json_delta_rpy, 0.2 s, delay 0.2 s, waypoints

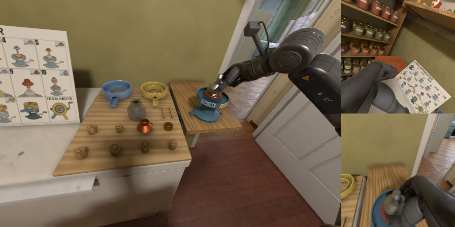R 554 -361 142, 32 41 -85, 79 -62 0, 36, tips 15 11 125, 15 79 125, 6 44 66, -10 42 59, -22 40 53. L 257 344 423, 82 -35 -46, -40 -92 -1, 96, tips 15 12 123, 21 -106 124, 4 -106 125, -13 -107 122, -28 -104 102. Base. Head -20 24. Camera 229 -32 329, 70 -31 -64, -33 -94 10

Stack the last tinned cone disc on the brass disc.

{"right": {"position": {"x": 0.7, "y": 0.0, "z": 3.2}, "grip": 0.43, "thumb": {"thumb_x": 0.0, "thumb_y": -4.2, "thumb_z": 0.0}, "index": {"index_x": -0.1, "index_y": 4.1, "index_z": 0.1}, "middle": {"middle_x": 0.0, "middle_y": 0.0, "middle_z": 0.5}, "ring": {"ring_x": -0.1, "ring_y": 0.1, "ring_z": -0.1}, "little": {"little_x": 0.3, "little_y": 0.0, "little_z": 0.2}}, "left": {"position": {"x": 0.2, "y": 0.1, "z": -0.1}}, "base": {"forward": 0.1, "left": 0.4, "turn_left": 0.0}, "head": {"pan": 0.2, "tilt": 0.0}}
